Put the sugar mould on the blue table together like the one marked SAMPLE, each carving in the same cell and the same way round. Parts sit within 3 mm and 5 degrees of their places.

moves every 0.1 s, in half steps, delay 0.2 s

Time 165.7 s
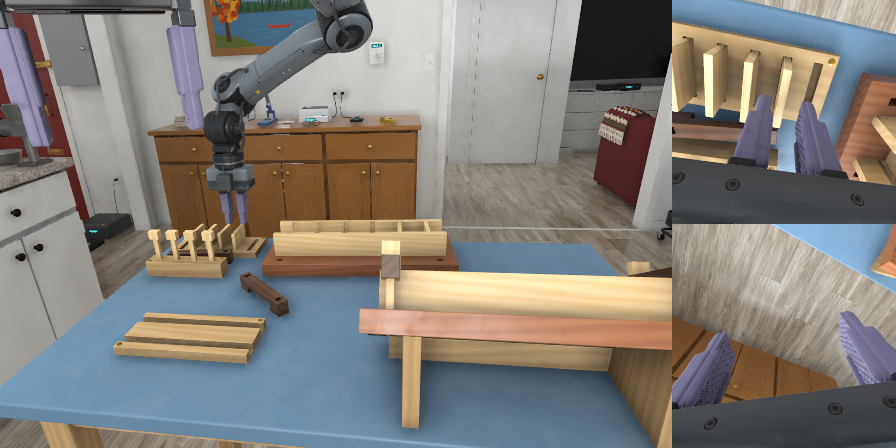C521 R459512329500600500589500546094e410391301 L437588479500600500599500486024e503484475

hold
L501516498
L501532498
L500538498498502500500
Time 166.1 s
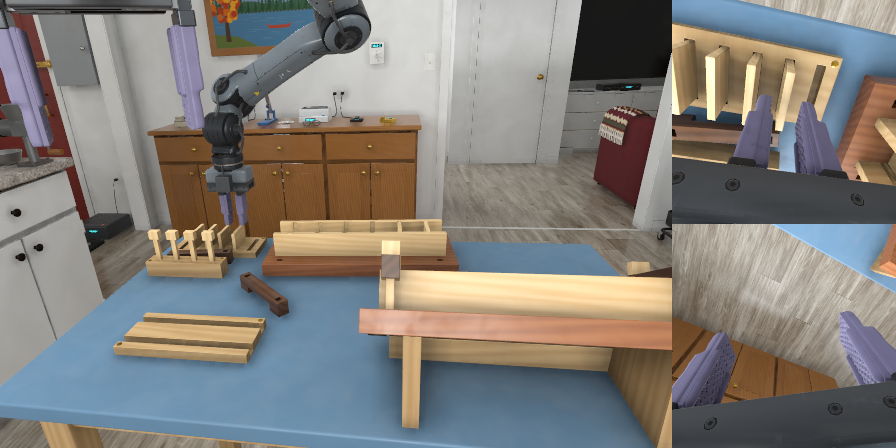C521 R459512329500600500589500546094e410391301 L436589479500600500599500486024e503484475

L500534500498502500476
L500520502500500500500
L500508500
hold
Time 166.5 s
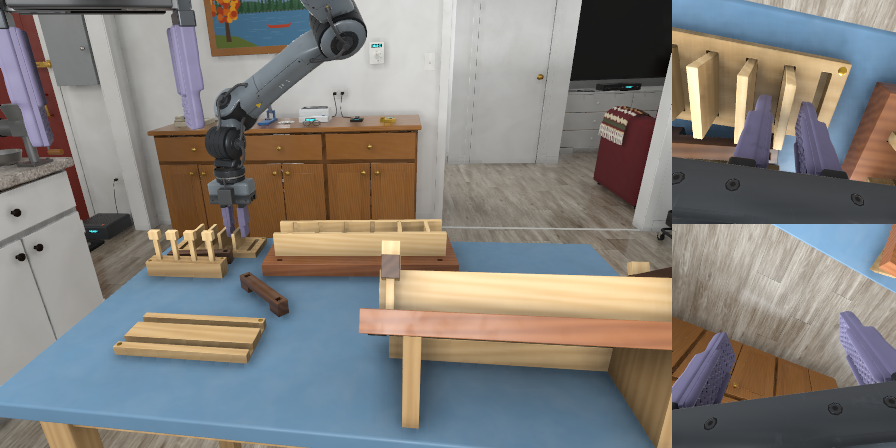C521 R459512329500600500589500547094e410391301 L437597478500600499599500485024e501487474

hold
hold
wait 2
L500488500e505500497
L502470500
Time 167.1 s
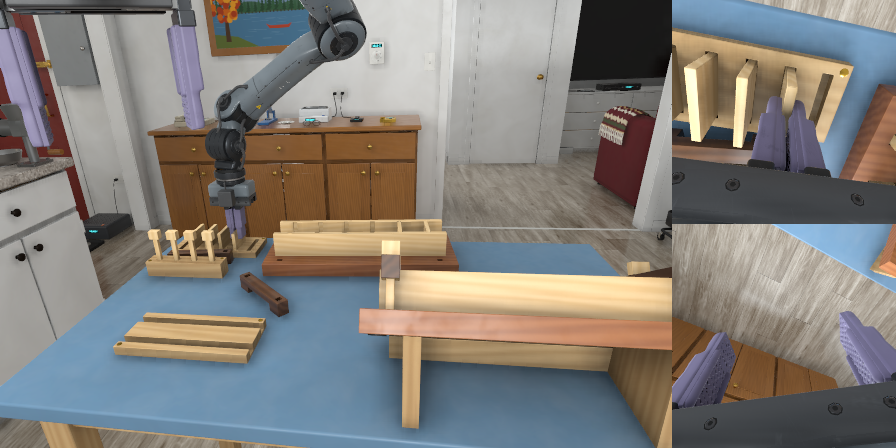C521 R459512329500600500589500546094e410391301 L437597478500600499599500485007e500487473

L508444498
L521424495
L556424484500498500500
L591436470
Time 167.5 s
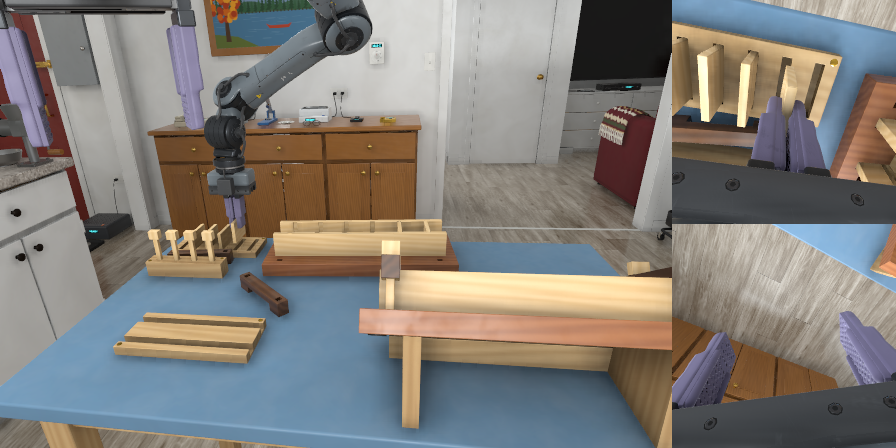C521 R459512329500600500589500546094e410391301 L438588478499600499599500485007e503484474

L612446461500496498500
L614454460
L616472460500498500500
L620488461500496500500
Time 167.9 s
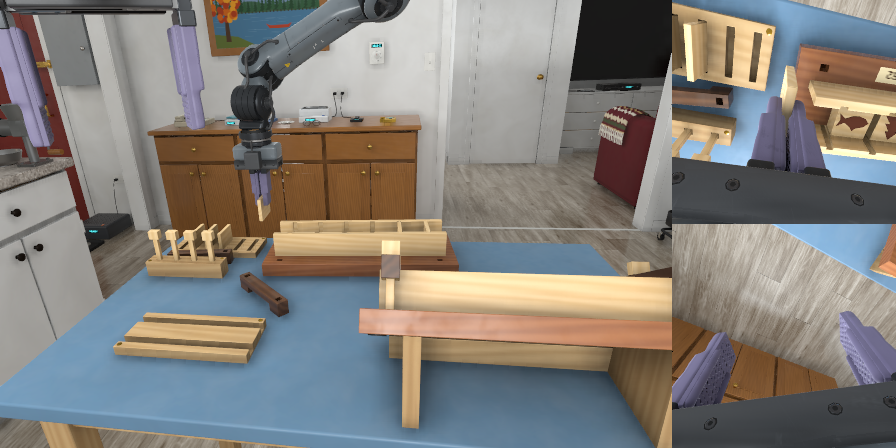C521 R459512329500600500589500546094e410391301 L458574472500600500599500488007e521471471

L624496460
L620500461500498500500
L606504464500496500500
L586510472
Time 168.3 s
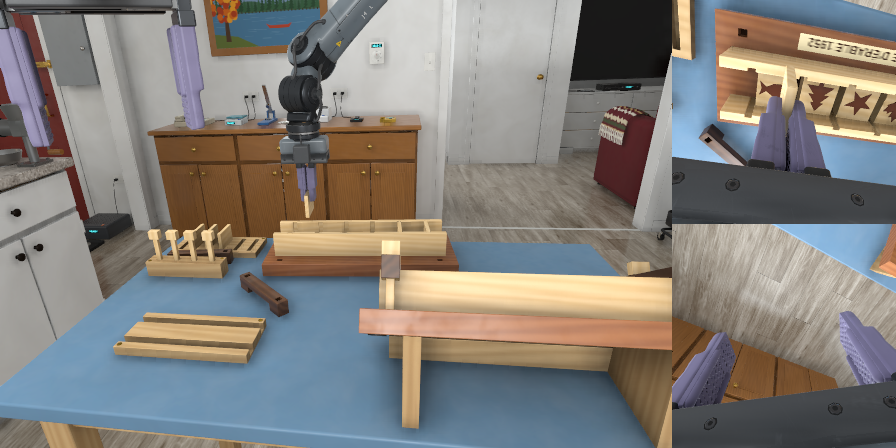C521 R459512329500600500589500546094e410391301 L485571464501600500599499490007e539452462

L552520485
L519524493
L503516497
L502506500
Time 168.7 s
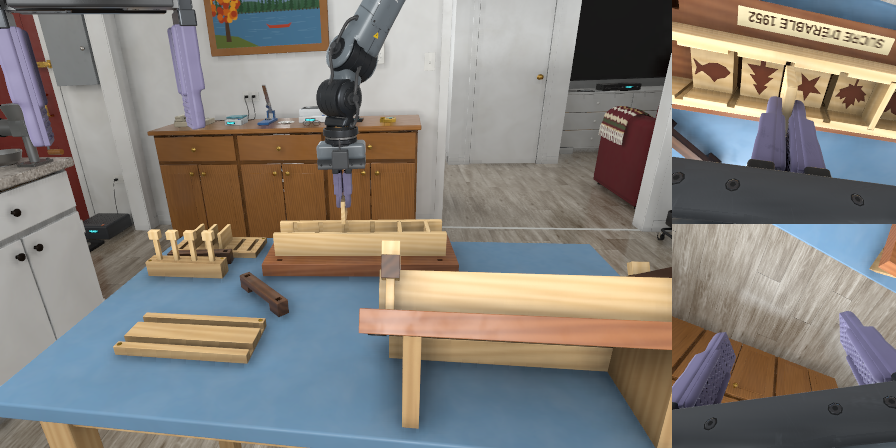C521 R459512329500600500589500547094e410391301 L500574459500600500600500491007e544441456

hold
L498500500
hold
hold
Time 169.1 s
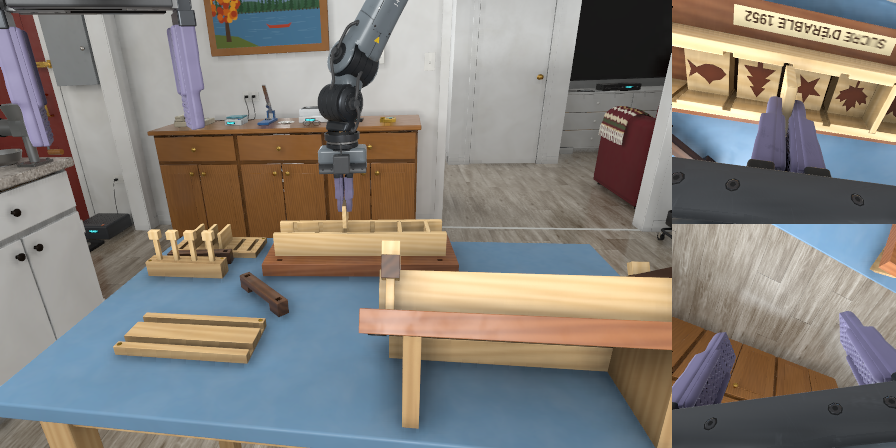C521 R459512329500600500589500547094e410391301 L501576459500600500600500491007e544443456

L500502500
L500506498
L500510498
L500512498
L500512500
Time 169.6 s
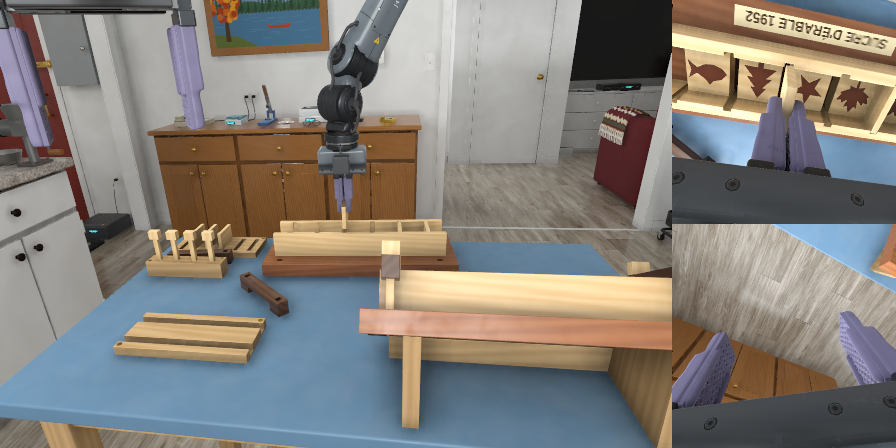C521 R459512329500600500589500546094e410391301 L500576459500600500600500491007e544443456

L500510500
hold
hold
L500502500
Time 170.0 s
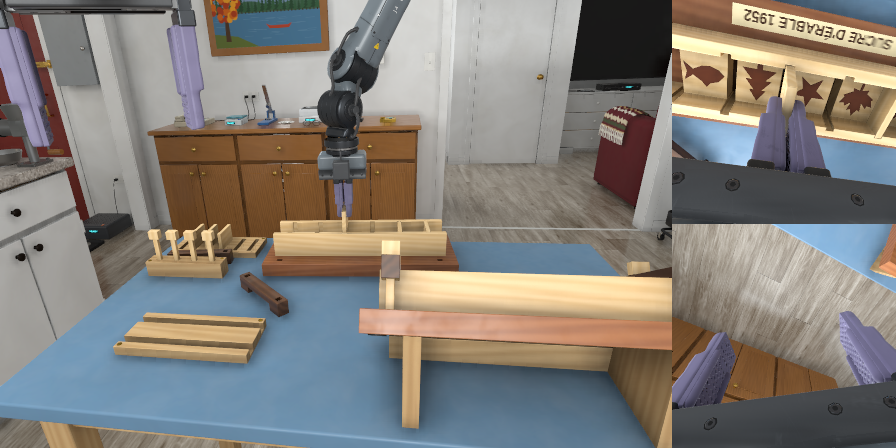C521 R459512329500600500589500546094e410391301 L500579459500600500600500491007e543446457

L500510500
L500520500
L500536500
L500548500
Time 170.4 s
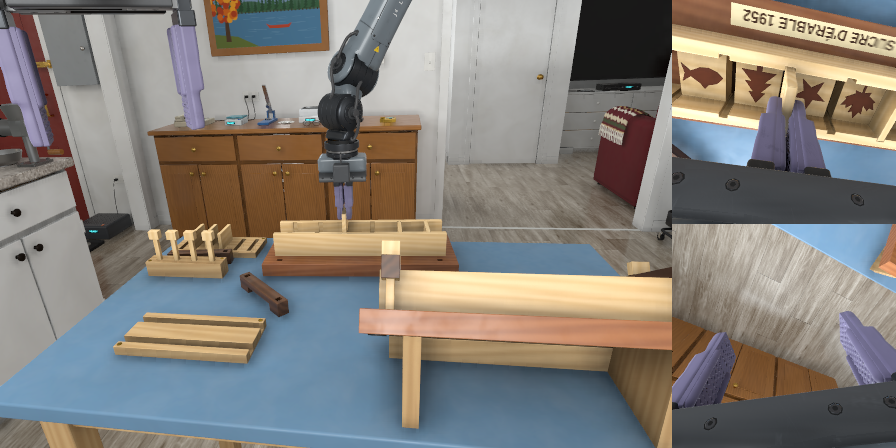C521 R459512329500600500589500546094e410391301 L500581459500600500600500491007e543447457

L500542498
L500528498500500500513
L500514500
hold
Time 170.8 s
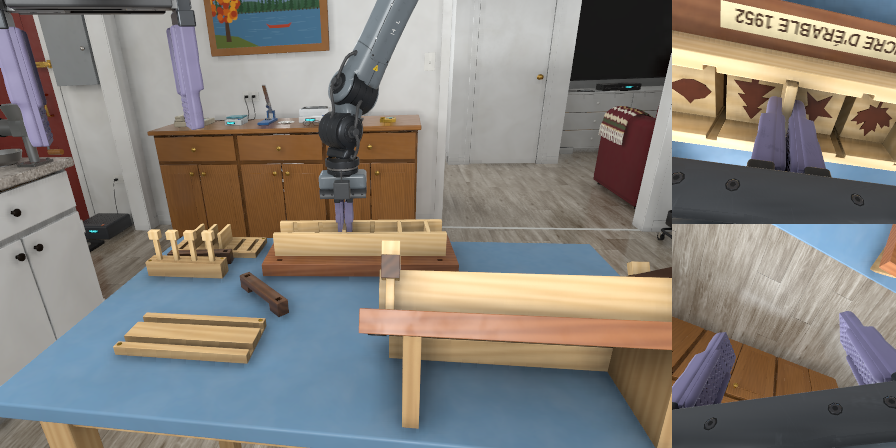C521 R459512329500600500589500546094e410391301 L500589459500600500600500491007e541454458

hold
hold
hold
hold
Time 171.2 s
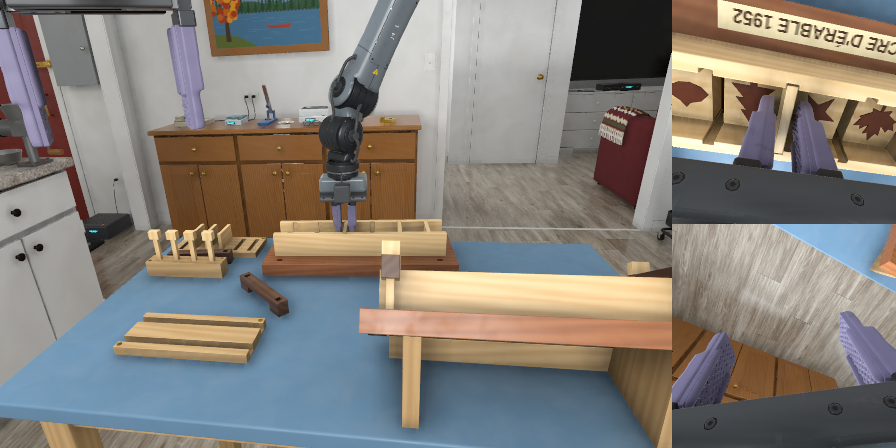C521 R459512329500600500589500546094e410391301 L500591459500600500600500491020e540455458

hold
L500488500
L500472500500500500504
L500448502
L492432502
L458444513
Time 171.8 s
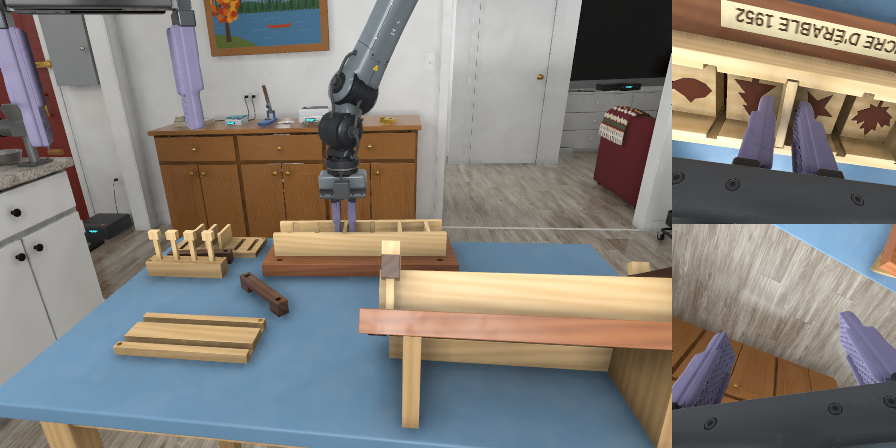C521 R459512329500600500589500546094e410391301 L500588459500600500600500491020e541453458

L417468523500502500500
L388492531
L381508535498502500500e451586535
L375514536
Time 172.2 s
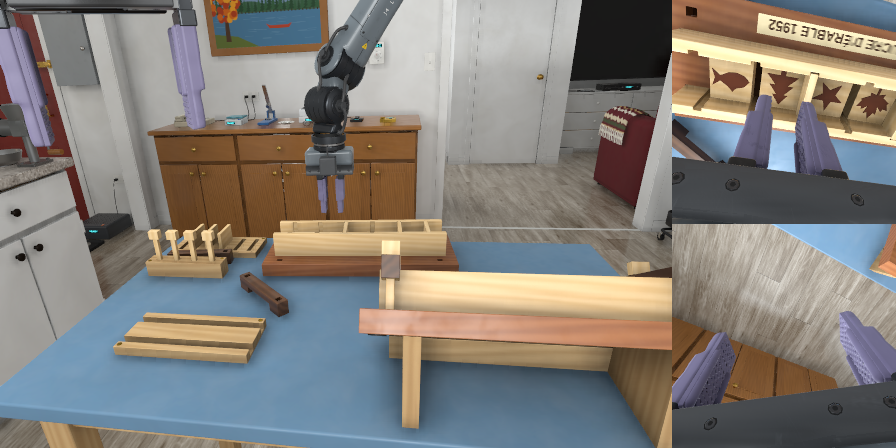C521 R459512329500600500589500546094e410391301 L491576461500600500600500490024e541449459

L377516534500502500500
L378514538502502500500
L377514536500502500500
L377514536500504500500
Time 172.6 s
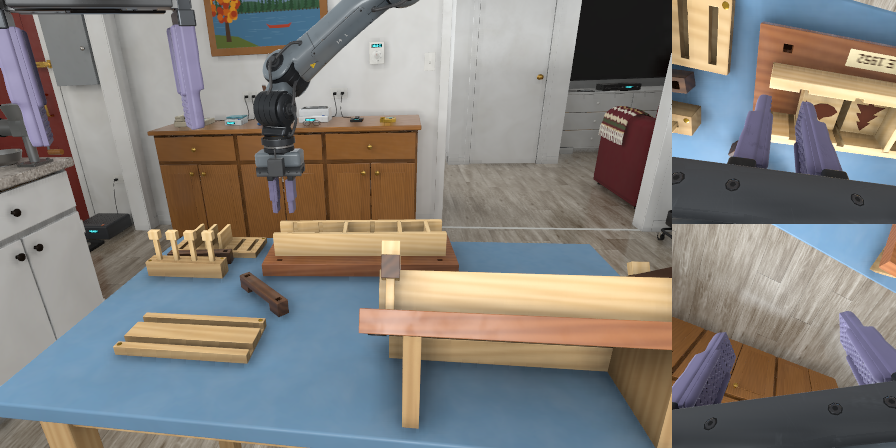C521 R459512329500600500589500546094e410391301 L464578468500600499599500489024e528468467

L379516535
L379516535
L383516534502502500500e387542517
L400516528
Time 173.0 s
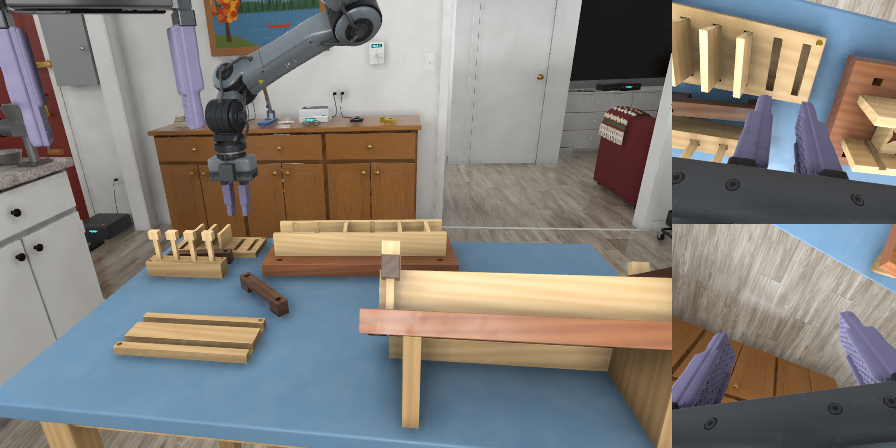C521 R459512329500600500589500546094e410391301 L437582476500600500599500487024e505482475

L421518520500502500500
L452520514
L479520507
L496514501
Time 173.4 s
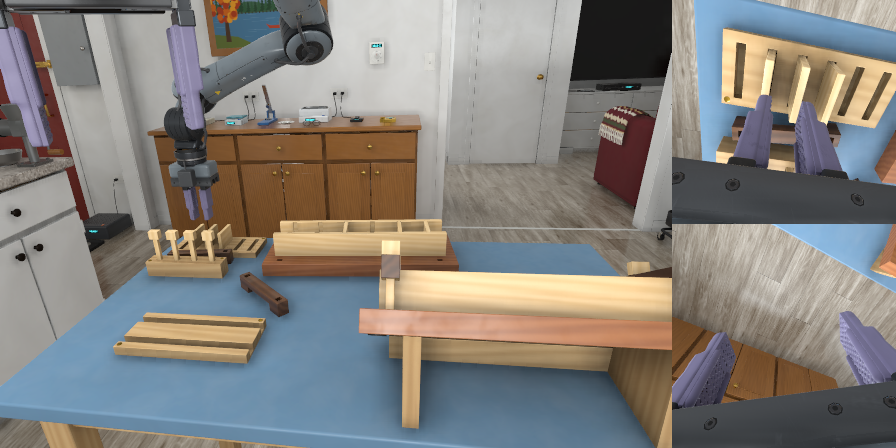C521 R459512329500600500589500546094e410391301 L414586481500600500599500486024e483489478

hold
L500500500
hold
L502502500
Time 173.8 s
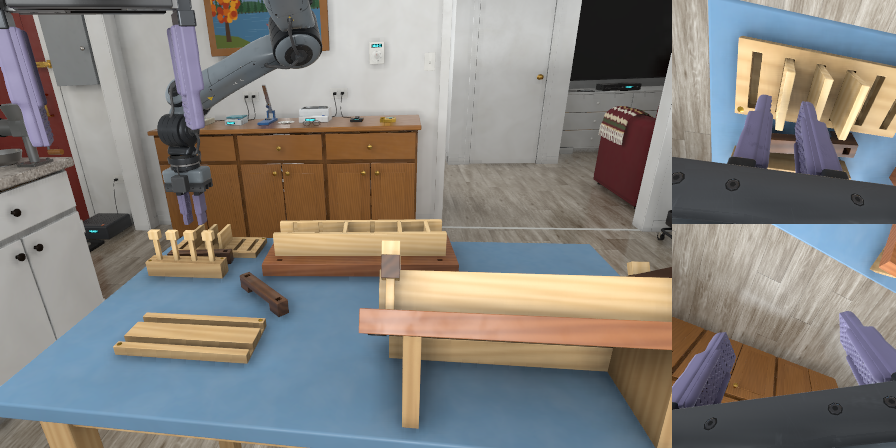C521 R459512329500600500589500546094e410391301 L411589482500600500599500485024e479490477

L500516500
L502530500
L500536498498500500500
L500534498498500500476
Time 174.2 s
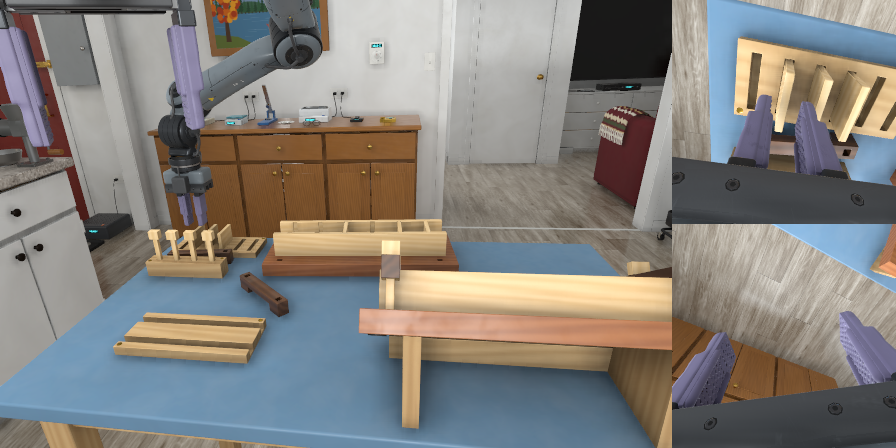C521 R459512329500600500589500546094e410391301 L411590482500600500599500485024e479490477

L500522500
hold
hold
L500500500
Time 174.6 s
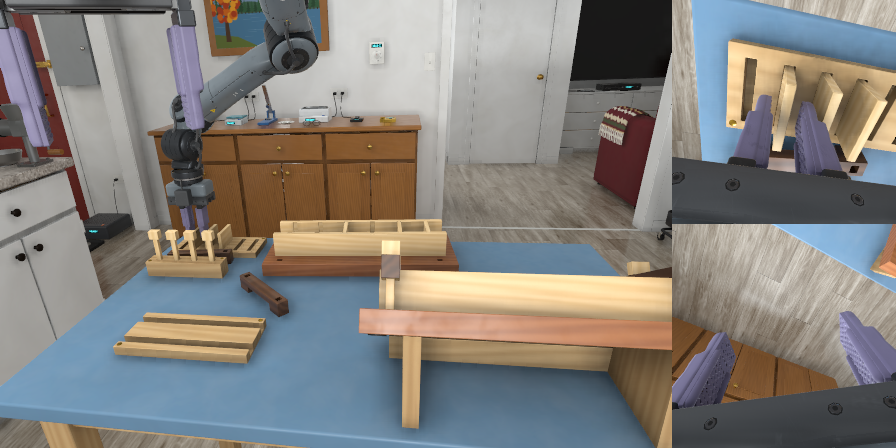C521 R459512329500600500589500546094e410391301 L411597482500600499599500485024e477492475

hold
hold
hold
hold
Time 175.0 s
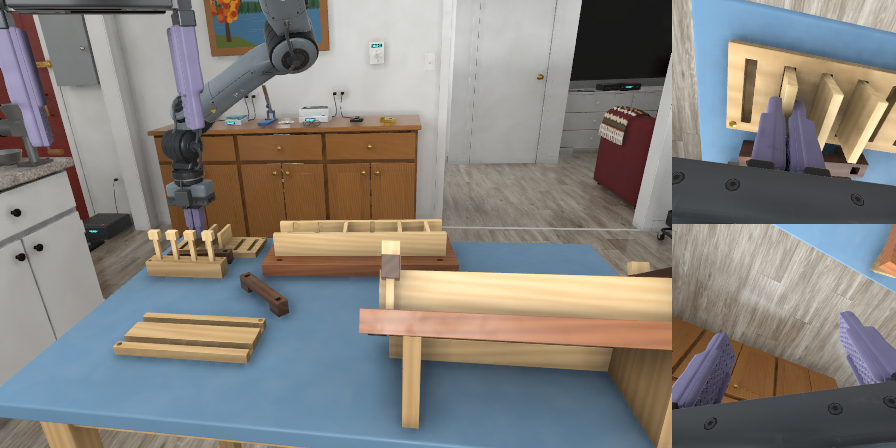C521 R459512329500600500589500546094e410391301 L411597482500600499599500485007e477492475

L500488500
L500472500
L502448501e517488508
L510428498e527484510
L542426485
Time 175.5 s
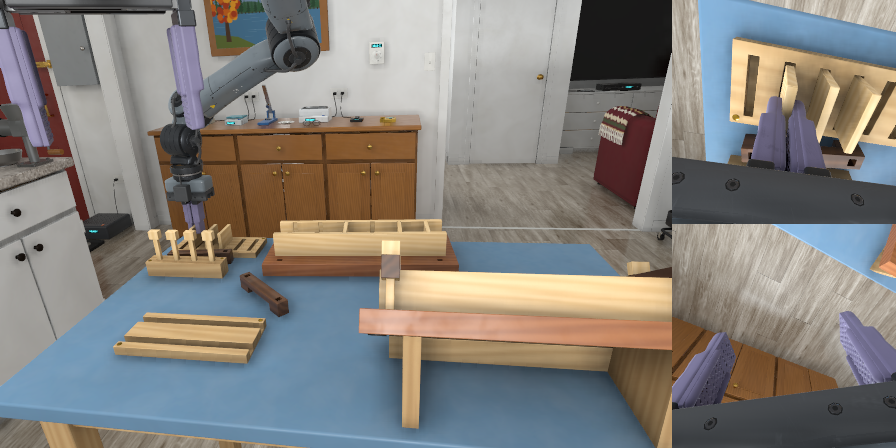C521 R459512329500600500589500547094e410391301 L411593482500600499599500485007e478491476

L579436471501498498500
L607458460501496498500
L617474456500496500500
L622482454500496500500
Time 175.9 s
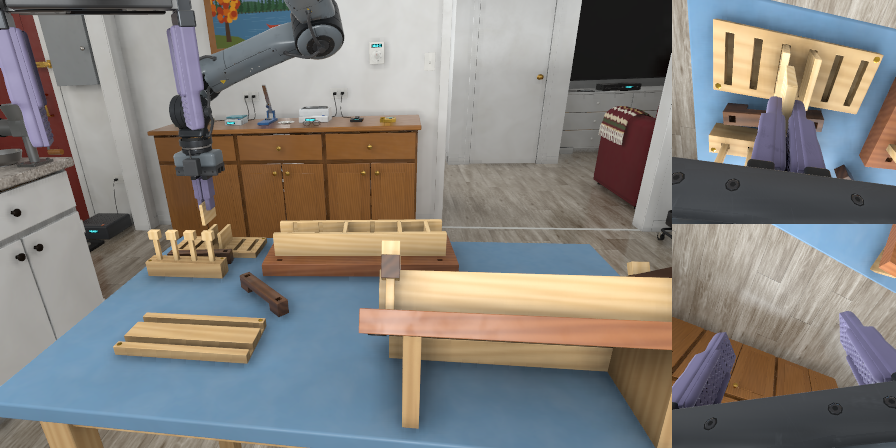C521 R459512329500600500589500546094e410391301 L423577478500600501599500486007e490486478

L621484456502496500500
L619484455
L615486456500498500500
L600496464502496500500
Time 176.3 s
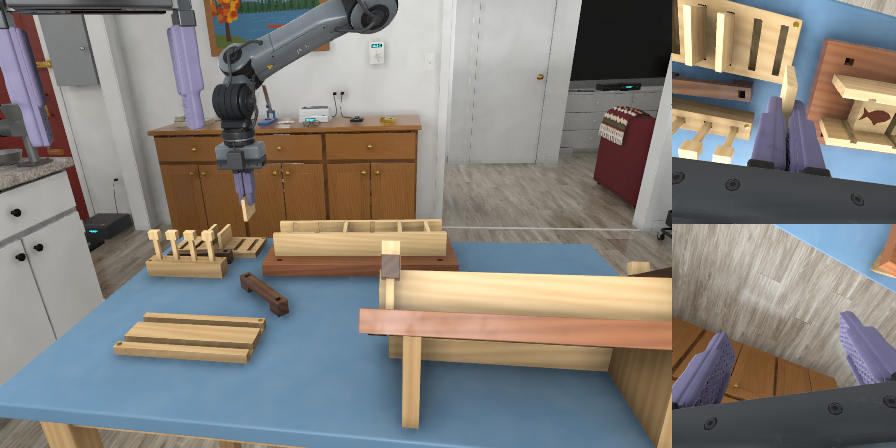C521 R459512329500600500589500546094e410391301 L450573469500600502599500489007e515476473

L579506471
L547516482
L521520493
L506516499
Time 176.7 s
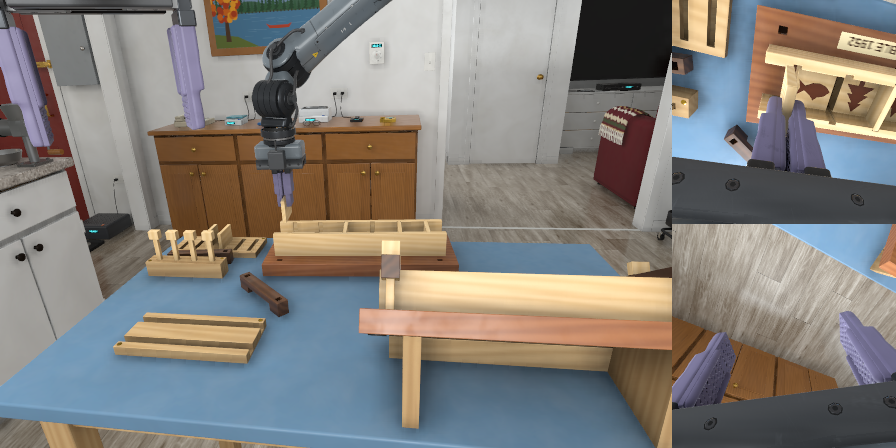C521 R459512329500600500589500546094e410391301 L470573462501600503600499491007e533462465

hold
hold
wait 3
L498500500
hold
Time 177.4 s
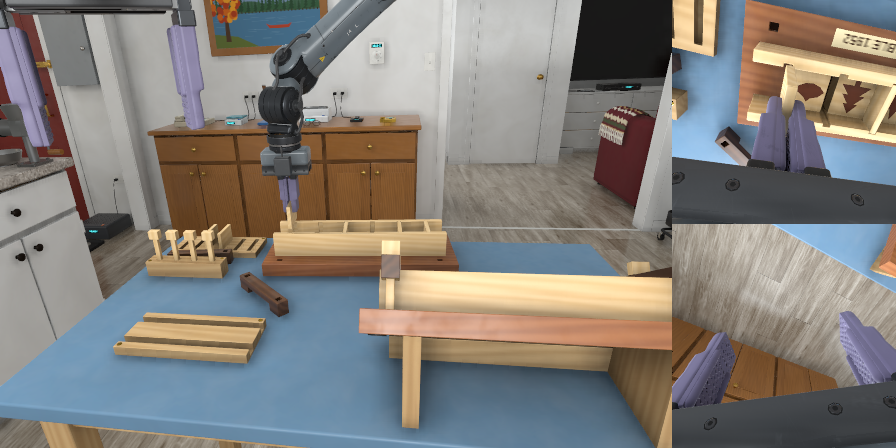C521 R459512329500600500589500546094e410391301 L472576462501600503600500491007e534461464

hold
hold
L500502500498500500500
L500506498496500501500
L498506499
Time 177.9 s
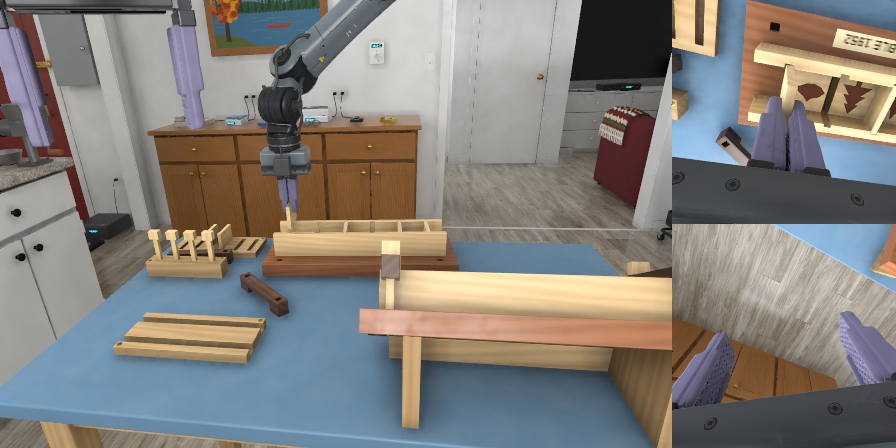C521 R459512329500600500589500546094e410391301 L471576462500600503600500491007e534461464

L500506498
L500508500
L500510500
L500510500
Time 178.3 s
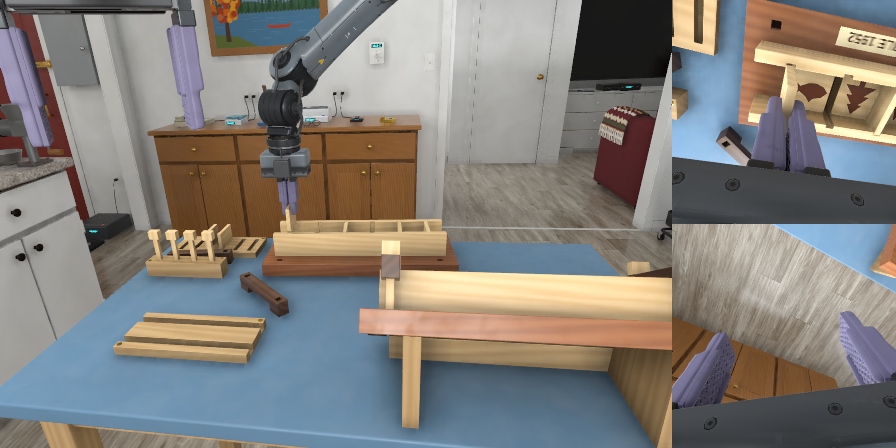C521 R459512329500600500589500546094e410391301 L471577461500600501600500491007e533462464

L500508500
hold
hold
L500510500
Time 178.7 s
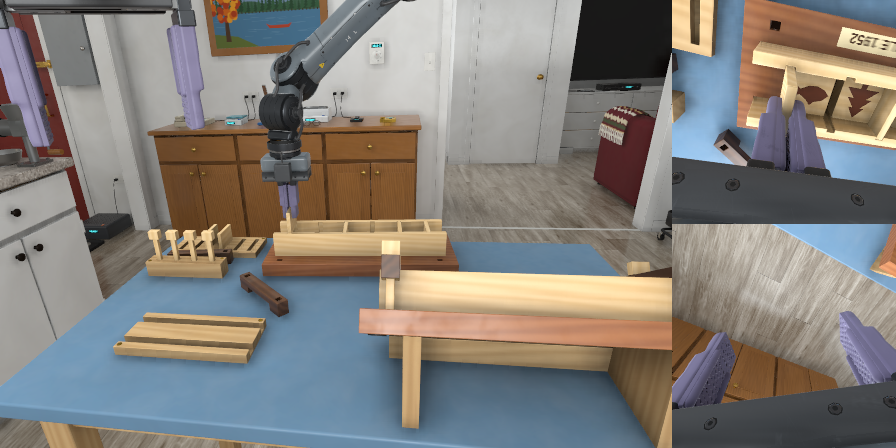C521 R459512329500600500589500546094e410391301 L471579461500600501600500491007e533463464

L500522500e497516495
L500538498e492526494
L500548500e486530495
L500540498
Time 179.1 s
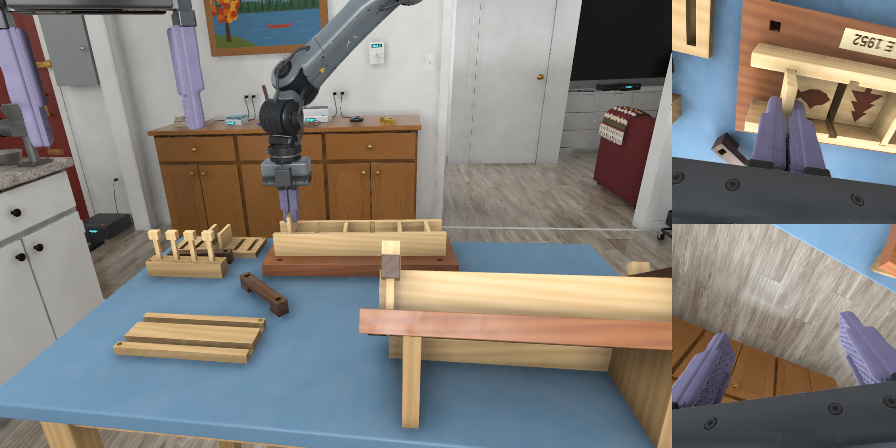C521 R459512329500600500589500547094e410391301 L471582461500600501600500491007e532465464

L500526500500500500513
L500514500
L500504500
hold
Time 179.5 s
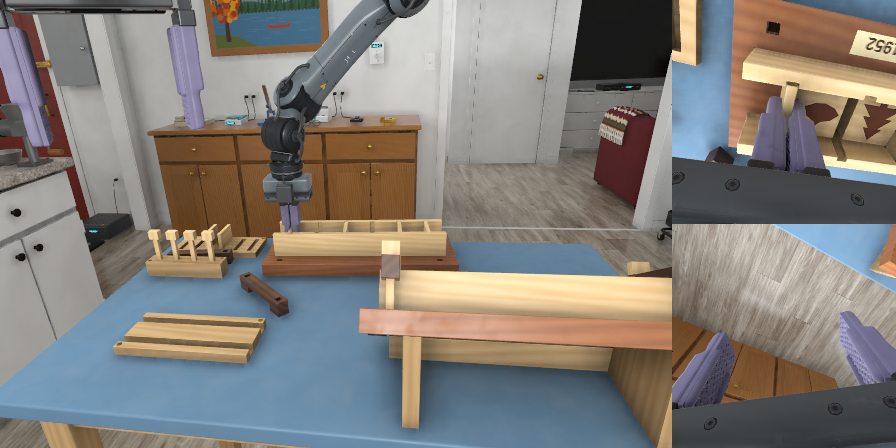C521 R459512329500600500589500546094e410391301 L471590461500600501600500491007e530470463

hold
hold
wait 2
L500488500
L498474500500500500504
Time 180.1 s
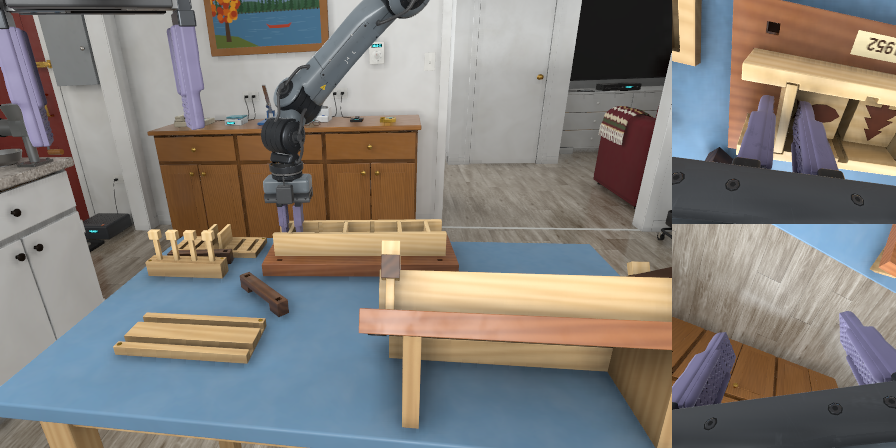C521 R459512329500600500589500547094e410391301 L471590461500600501600500491020e530470463

L491454504
L476444510
L441468526498502500500
L403500541
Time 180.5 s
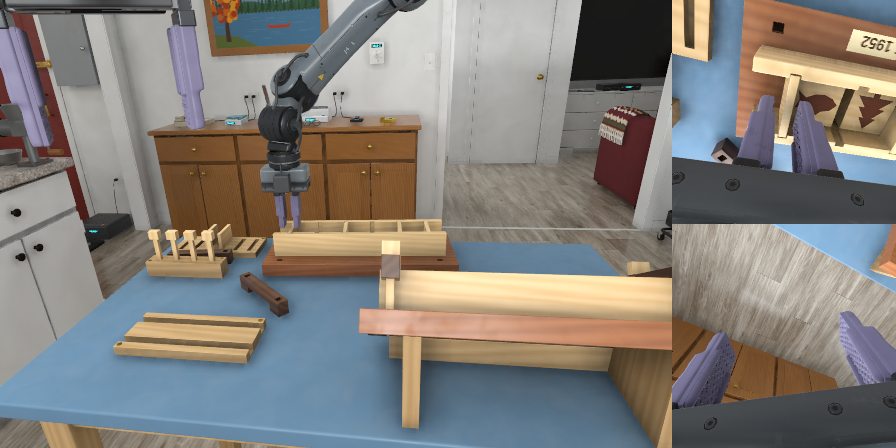C521 R459512329500600500589500546094e410391301 L470583462500600501600500491020e531467464

L380516547500504500500
L382518547500504498500
L384520548500504498500e393562527
L388520547500504500500
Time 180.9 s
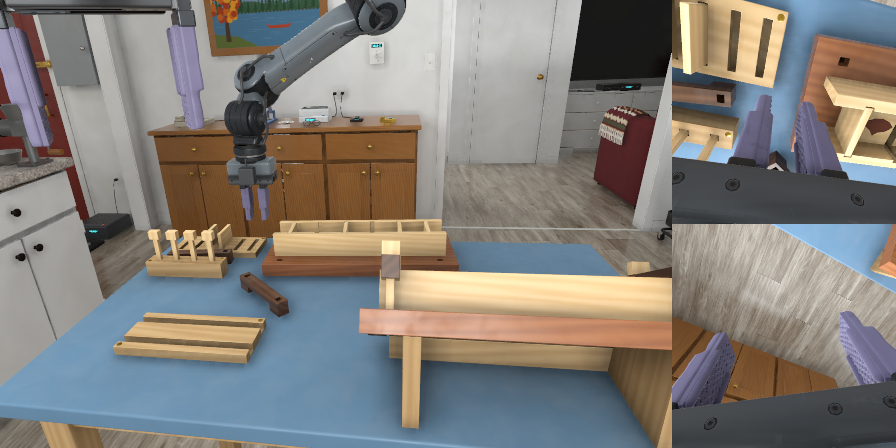C521 R459512329500600500589500546094e410391301 L448583470500600500599500489024e519476470

L404518537
L423514530500502500500
L447512520
L470510512
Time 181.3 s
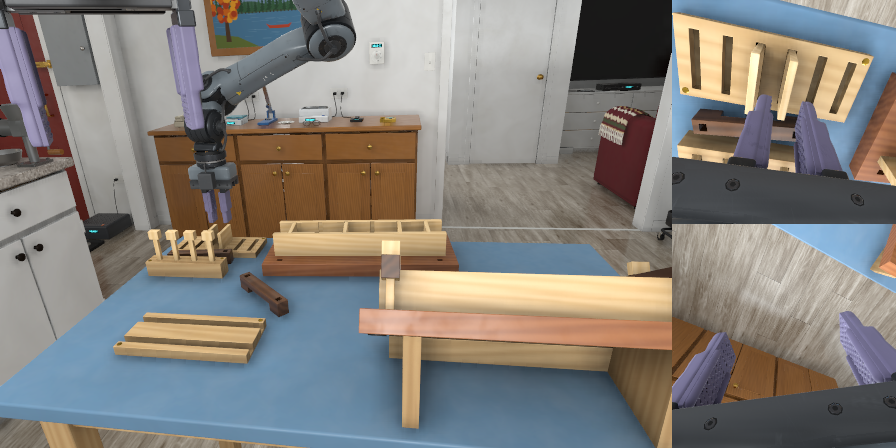C521 R459512329500600500589500546094e410391301 L425587479500600500599500487024e496487475

L489506505
hold
L500500500
hold
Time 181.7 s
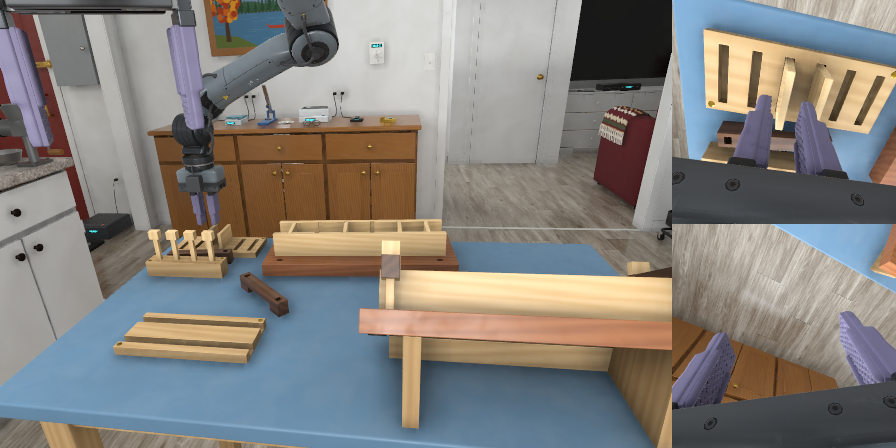C521 R459512329500600500589500546094e410391301 L420589481500600500599500486024e488489476

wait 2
L500500500500502500500
hold
L502502500
hold
L500500500
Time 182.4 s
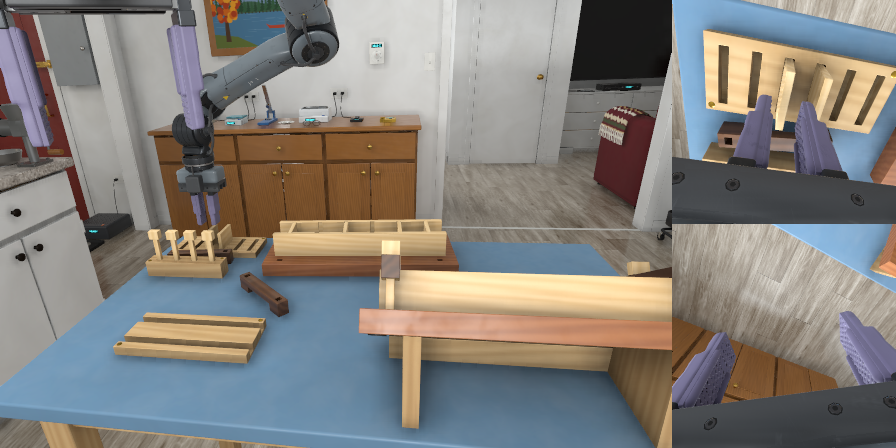C521 R459512329500600500589500546094e410391301 L420589481500600500599500485024e488489476

hold
L500508500
L500522500
L500534500498498500500
